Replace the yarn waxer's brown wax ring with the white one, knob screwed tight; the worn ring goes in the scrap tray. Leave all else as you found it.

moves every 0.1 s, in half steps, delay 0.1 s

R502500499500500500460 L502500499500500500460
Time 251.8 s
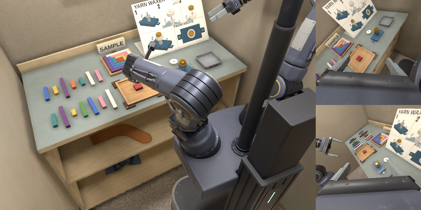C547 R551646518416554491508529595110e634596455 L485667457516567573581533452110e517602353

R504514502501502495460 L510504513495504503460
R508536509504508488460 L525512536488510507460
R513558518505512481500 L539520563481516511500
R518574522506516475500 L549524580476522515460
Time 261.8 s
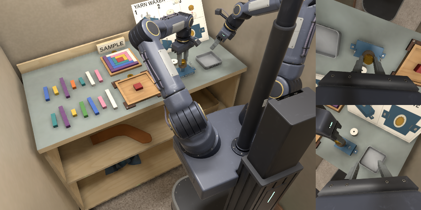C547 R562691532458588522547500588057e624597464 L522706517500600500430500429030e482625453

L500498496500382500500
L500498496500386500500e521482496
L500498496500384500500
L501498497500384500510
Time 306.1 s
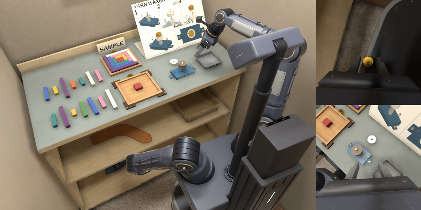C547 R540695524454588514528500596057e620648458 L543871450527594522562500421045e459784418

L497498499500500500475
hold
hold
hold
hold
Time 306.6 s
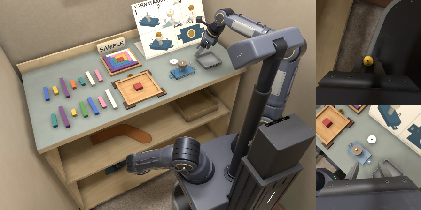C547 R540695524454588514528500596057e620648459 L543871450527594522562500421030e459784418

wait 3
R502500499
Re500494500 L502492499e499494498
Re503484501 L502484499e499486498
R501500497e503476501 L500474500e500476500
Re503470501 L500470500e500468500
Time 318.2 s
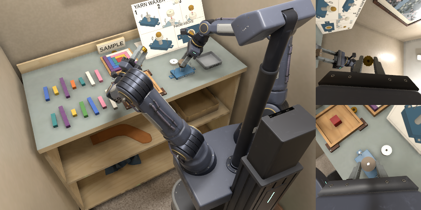C547 R522705517452588506512499599043e609631467 L476665492550458576458412478030e476636398

R527454514500524500500
R554474530500532500500
R573494539498536501500
R585504547500540500500
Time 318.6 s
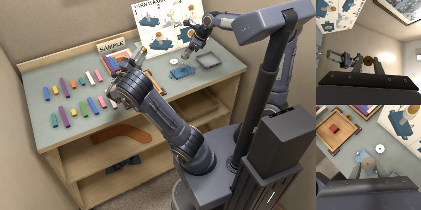C547 R527696520454588513527500596043e612629462 L476665491550458576458412478030e476636398

R588508547500540500500
R588510547500538500500
R585514547500538500500
R577522542500538500500
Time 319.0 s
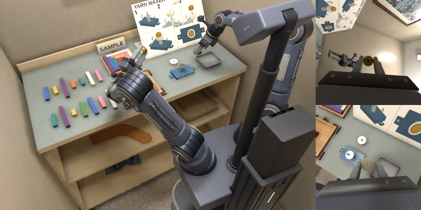C547 R544697530459588525553501585043e619628458 L476665492550458576458412478030e476636398

R562536532502530499500
R549552526502522499500 L502498499
R531558516
R516552507500504500500
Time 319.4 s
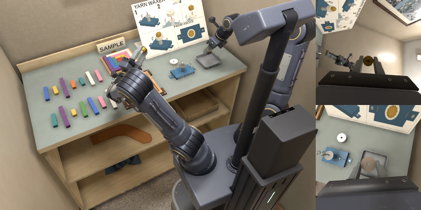C547 R557705538465588534570500572043e621628458 L476665492550458576458412478030e476636398

R504532500
hold
hold
hold
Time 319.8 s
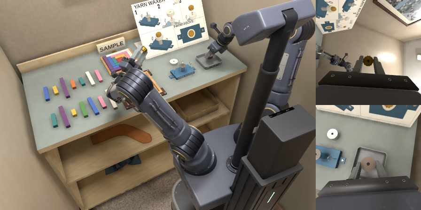C547 R559712539466588534571500570043e620629460 L476665492550458576458412478030e476636398

hold
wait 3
R501518497
R501538497
R502542499
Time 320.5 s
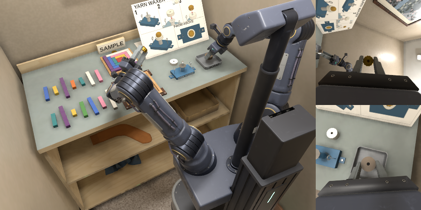C547 R559715538466588534571500570043e620629460 L476665492550458576458412478030e476636398

R502530499500500500510
R502516499
hold
R502500499
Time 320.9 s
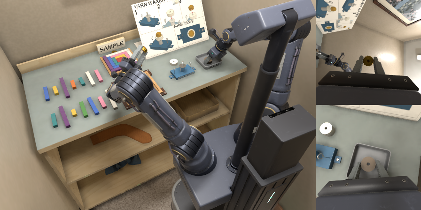C547 R559720539466588534571500570052e617630463 L476665492550458576458412478030e476636398

hold
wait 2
R500472500
R497444502500498500505
R486434504500494500500
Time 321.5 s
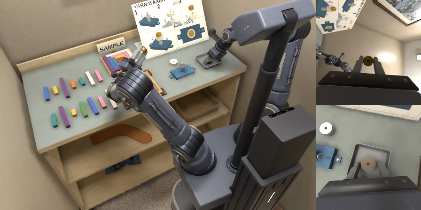C547 R559719539466588534571500570053e618630462 L476665492550458576458412478030e476636398

R474446504500486500500
R456464506501476502500
R445480506501468502500
R437490504501462502500
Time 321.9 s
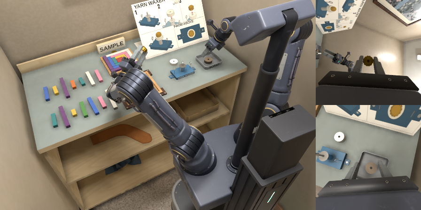C547 R553708540463588531564500577058e618629462 L476665492550458576458412478030e476636398

R434490503501460502500
R434492503501462502500
R434492503501462502500
R437494501501462502500
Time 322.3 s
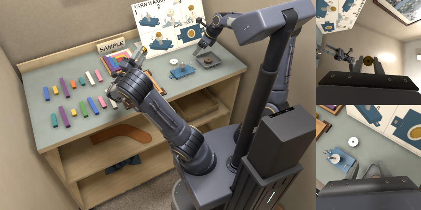C547 R539706541455587520540500592058e612633470 L476665492550458576458412478030e476636398

R438498498499462503500e473530547
R439504495499462503500
R442510493501462502500
R442516489501462502500
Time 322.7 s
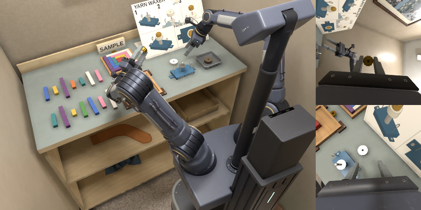C547 R526706541451587506514501599058e605638479 L476665492550458576458412478030e476636398

R444520485501462502500
R451522485501464502500
R461520486501470502500
R476514491501482502500
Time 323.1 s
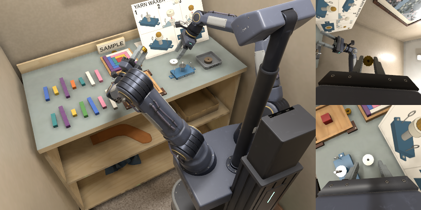C547 R514710539450587494487500599058e598645487 L476665492550458576458412478030e476636398

hold
hold
R502498499
hold
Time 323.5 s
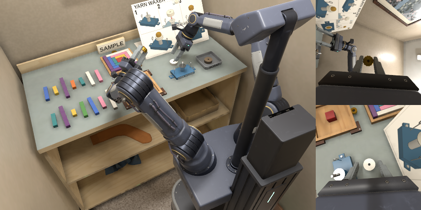C547 R511712538450586490479499598058e595648489 L476665492550458576458412478030e476636398

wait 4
R503500498
hold
hold
hold
R503518501
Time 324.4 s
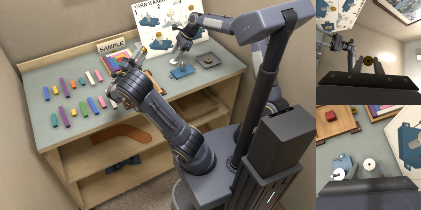C547 R511712538450586490479499598058e595648489 L476665492550458576458412478030e476636398

R501538502497500499500
R501546502
R503538501500500500500
R503522498
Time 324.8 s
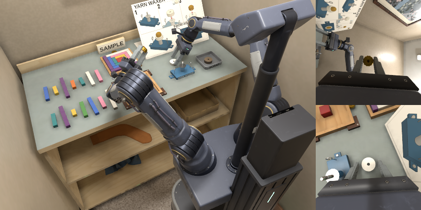C547 R511719538451586489479501598058e594650491 L476665492550458576458412478030e476636398

hold
hold
R502500499500500500480
hold
R502498499
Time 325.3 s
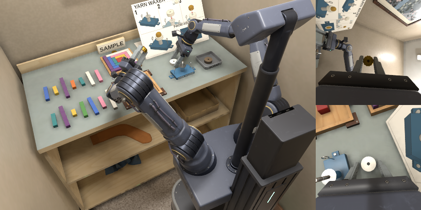C547 R511721538451586489479500598058e594650491 L476665492550458576458412478030e476636398

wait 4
R502498499500500500494
hold
hold
R502476499
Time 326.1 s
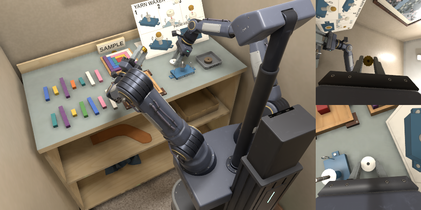C547 R511721538451586489479500598041e594650491 L476665492550458576458412478030e476636398

R502448499
R502420499501506502500
R505410497500512500500
R512410481500522500500
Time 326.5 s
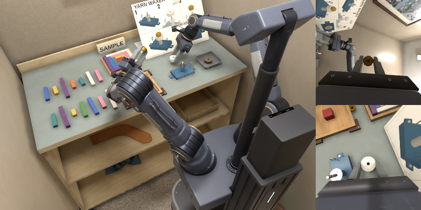C547 R511712538450586490481500598041e595648489 L476665492550458576458412478030e476636398

R521424461500528500500
R534450437500528500500
R541472421500526500500
R540492424500522500500
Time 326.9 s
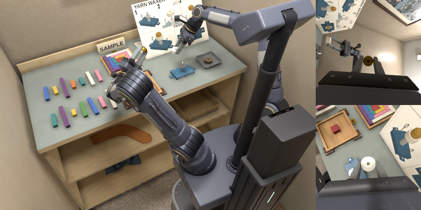C547 R515697531449586499498500600041e601638478 L476665492550458576458412478030e476636398

R536504436500520500500
R524518459499512498500
R512522478
R505518492
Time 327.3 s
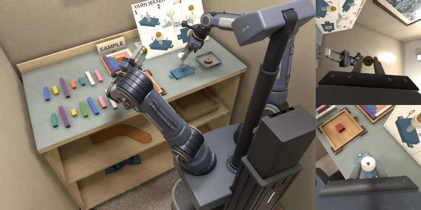C547 R522698518450586506512500599041e611631466 L476665492550458576458412478030e476636398

R502508496
hold
hold
hold
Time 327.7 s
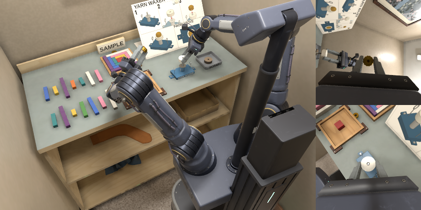C547 R522700517450587506512500599041e611631466 L476665492550458576458412478030e476636398

R502500499
R502502499
R502504499
R502506499
R501508497
R501510497
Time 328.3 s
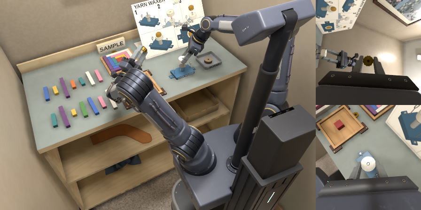C547 R522701517450587506512500599041e610631466 L476665492550458576458412478030e476636398

R502510499
R503508501
R502508499
R502510499
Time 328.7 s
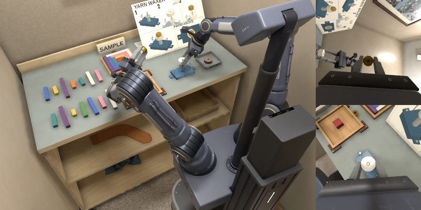C547 R522704517450587506512500599041e610631467 L476665492550458576458412478030e476636398

R502510499
R503510498
R503508498
R502508499
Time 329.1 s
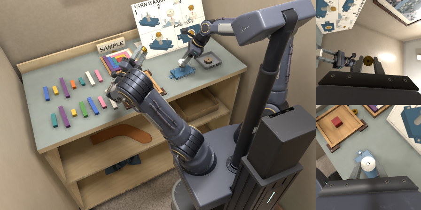C547 R522706517450587506512500599041e610632467 L476665492550458576458412478030e476636398

R502510499
R502510499
R502506499
hold
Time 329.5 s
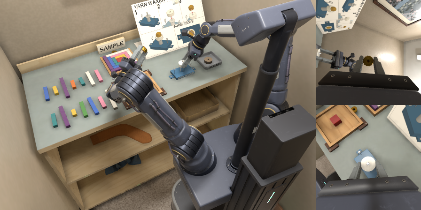C547 R522708517450587506512500599041e609632468 L476665492550458576458412478030e476636398

hold
hold
R502500499501500502513
hold
hold
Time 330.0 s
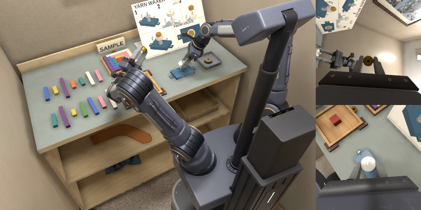C547 R522709517450586506512500599041e609632468 L476665492550458576458412478030e476636398

hold
hold
hold
R501484497
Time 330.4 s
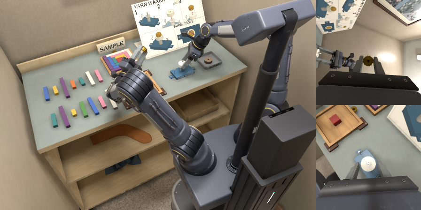C547 R522709517450586506512500599054e609632468 L476665492550458576458412478030e476636398

R501456497
R494434494499496503490
R480426486498490508500
R463432478495482515500
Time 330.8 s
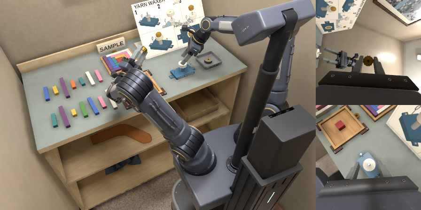C547 R521700517448586505510501599054e610631466 L476665492550458576458412478030e476636398

R451436469494476520500
R444442466491472524500e494512529
R442442463491470524500
R443442464491470524500
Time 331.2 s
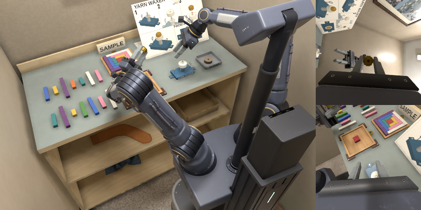C547 R510687510437577490492506600044e610632469 L476665492550458576458412478030e476636398

R442440463492470526500
R443442464492470526500
R445442463492472526500
R445440463491472524500
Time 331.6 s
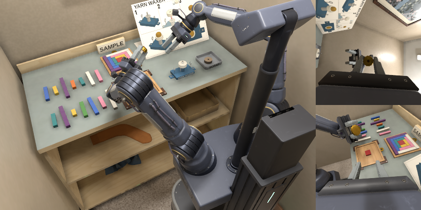C547 R498675503429565472470508595044e606636475 L476665492550458576458412478030e476636398

R446440465491470524500
R450446468493472523500
R459454471494476520500
R473466479495484515500
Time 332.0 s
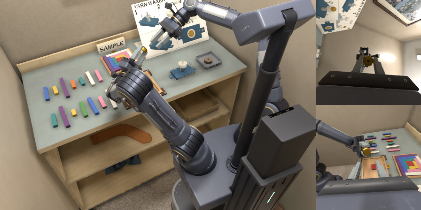C547 R487664497427551454450506587044e597641481 L476665492550458576458412478030e476635398

R488482488
R497494495499498503500
hold
hold
